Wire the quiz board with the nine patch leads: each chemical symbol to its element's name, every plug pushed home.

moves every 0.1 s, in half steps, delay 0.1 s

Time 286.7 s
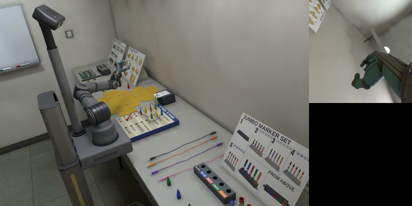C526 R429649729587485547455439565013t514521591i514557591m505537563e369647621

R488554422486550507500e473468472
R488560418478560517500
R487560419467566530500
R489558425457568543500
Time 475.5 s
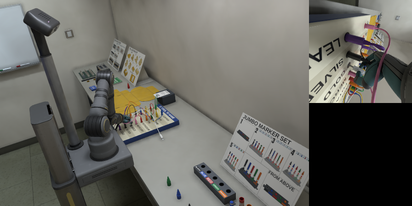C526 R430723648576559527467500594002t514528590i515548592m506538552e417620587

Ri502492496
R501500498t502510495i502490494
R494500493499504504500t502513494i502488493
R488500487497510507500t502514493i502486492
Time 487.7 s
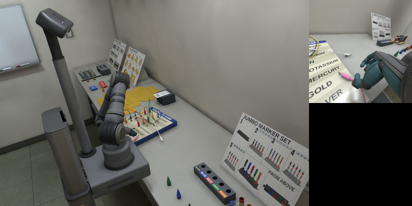C526 R434717596527584548587500451013t514522591i514557592m505537562e440617564

hold
hold
hold
R507508509
R513518522500502500500
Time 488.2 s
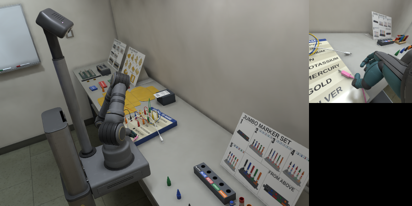C526 R434719596526584548588500452013t514522591i514557592m505537562e440618565

R517530533500504500500
R520540536
R517544533499504502500
R514544525
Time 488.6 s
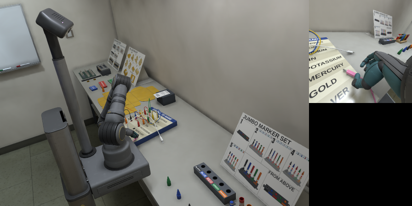C526 R436724601527584547587500450013t514522591i514557592m505537562e440622568

R510538517
R507530509
hold
hold
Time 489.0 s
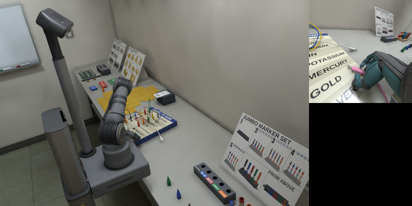C526 R438730604527584547586500449013t514522591i514557592m505537562e440627571

hold
R501500498
hold
hold
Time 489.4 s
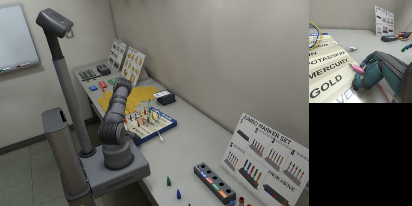C526 R438730604527584547586500450013t514522591i514557592m505537562e440628572

hold
Rt500503500i500497500
Rt501505500i501495500
Ri501495500
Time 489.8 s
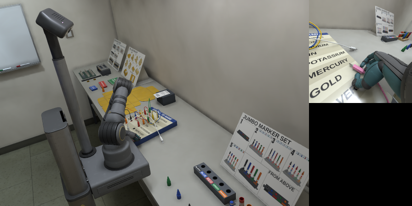C526 R438730604527584547586500450011t514523591i514556592m505537562e440628572

Rt500503500i500495500
Ri500495500
Rt500501500i501495500
Rt500502500
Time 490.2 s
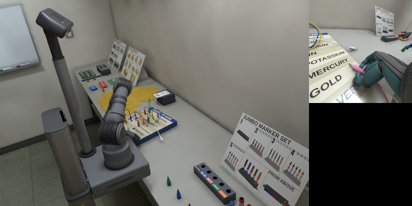C526 R438730604527584547586500450005t515526591i515550592m505537562e440628572

Rt500500499i500498499
Rt500503497i500496497m500500498
Rt501507496i501493495m500500497
Rt501508496i502492495
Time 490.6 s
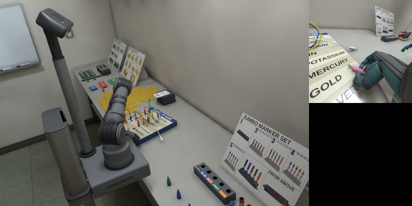C526 R438730604527584547586500450003t514527590i515548591m505537561e440628572

Rt501509497i501492497m500500497
hold
Ri501492496m500500497
hold
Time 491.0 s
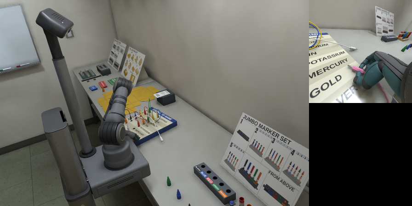C526 R438730604527584547586500450002t514528590i515548592m505537558e440628572

Ri502491495m500500497
hold
R503496499t502511495i502489494m500500498
R503484499t502514493i502487492m500501498
R501468498i502486491
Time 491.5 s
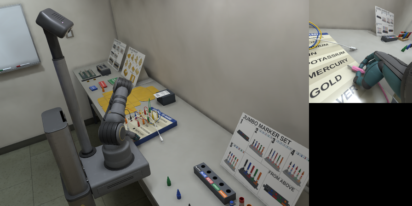C526 R438730604527584547586500450002t514528590i517548592m505537555e440628572

R501450498498504499500t503516492i501485490
R502438501497510501500e512464475
R502436501491526505500i503485491
R501438503487542510500
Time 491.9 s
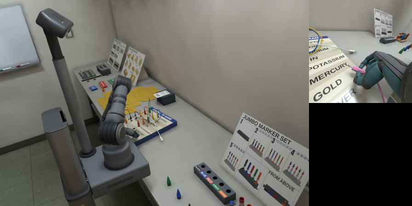C526 R438724604528584546586500448002t514528590i516548592m505538553e441624569

R500440504481560516500
R500440506478574523500
R502438505477588530500
R502438505479598537500
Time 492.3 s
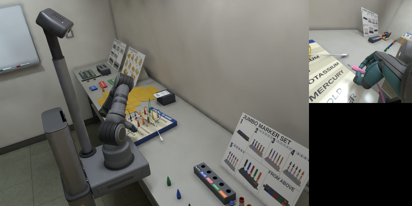C526 R438715604532590530568500426002t515528590i515547592m505538553e444621567

R504440506484604541500
R504442506488606545500
R508444507495606545500
R509446510501606546500
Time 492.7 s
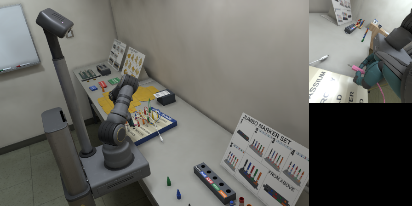C526 R438706604522597505519501402002t515528590i515547592m505538553e451623565

R507448514507608546500
R509452516513608544500
R507456520520608542500
R507462525526608538500
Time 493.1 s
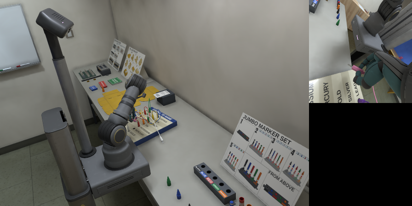C526 R438697606499600502462501408002t515528590i515547592m505538553e461622559

R506468528530608533500
R504476532534608529500
R501482535538610524500
R500490539543610517500
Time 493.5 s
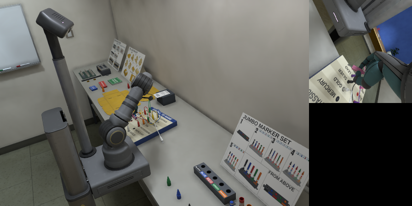C526 R438692611486597522417501444002t515528590i515547592m505538553e468617545

R499496540545610512500
R498502542546608503500
R497508544545608496500
R497514546543608489500
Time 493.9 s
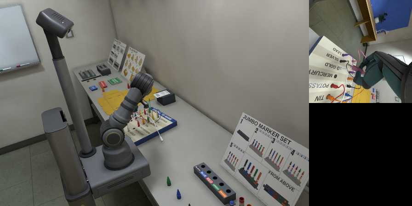C526 R437690619500587549400500500002t515528590i515547592m505538553e469610531

R496522548541608484500
R496530543537604478500
R496538533533594477500
R494546521527582476500
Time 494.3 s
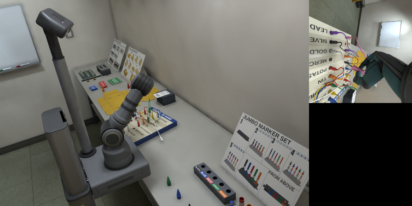C526 R438693628537574556417500555002t515528590i515547592m505538553e470611531

R492552510520566478500
R491560505514550482500
R489574506510532487500e482574598
R484586513e489584586
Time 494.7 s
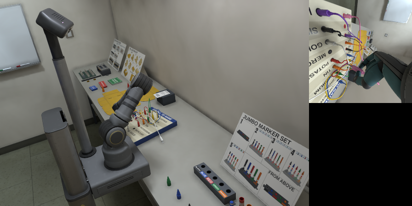C526 R438700631565562544444500583002t515528590i515547592m505538553e467618549

R482588519e491582572
R480580522e488572558
R481564520e487558544
R484546517e487544532
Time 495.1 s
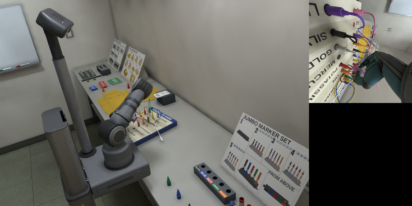C526 R436713634570559540451500587002t515528590i515547592m505538553e465630561

R492528510
R496514505
Ri503484490
hold
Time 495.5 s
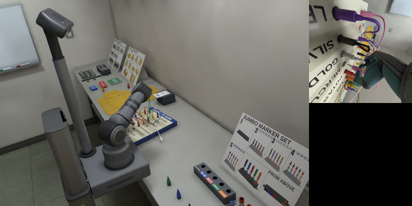C526 R434719637570559540451500587002t515528590i515547592m505538553e464636565

hold
hold
hold
R503504497
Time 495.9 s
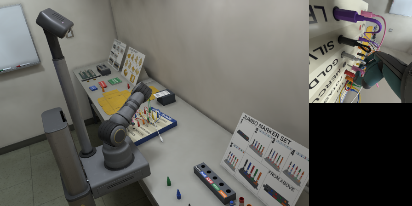C526 R434720637570559540451500587002t515528591i516547592m505538553e464636565

R508508497
R509512499
R507512503
R506510507
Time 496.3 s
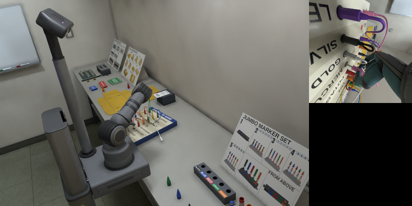C526 R434721637570559540451500587002t515528591i516547592m505538553e464637565

R504508506
R505508504
R504508501
R503506499
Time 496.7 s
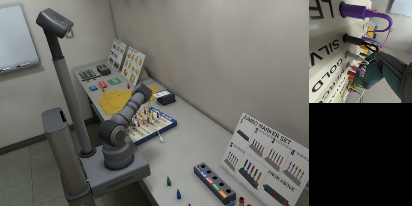C526 R435723638570559540451500587002t515528591i516547593m505538553e464638566

hold
hold
hold
R498500495497500503500
